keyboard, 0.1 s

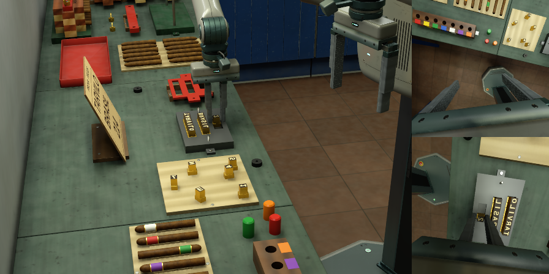R 5 883 1743, 1 100 0, -99 1 -16, 26. L 294 595 1266, 0 100 0, -51 0 86, 128. Base. Camera 921, -1 48 88, 100 3 0

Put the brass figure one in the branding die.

R> r6 z6
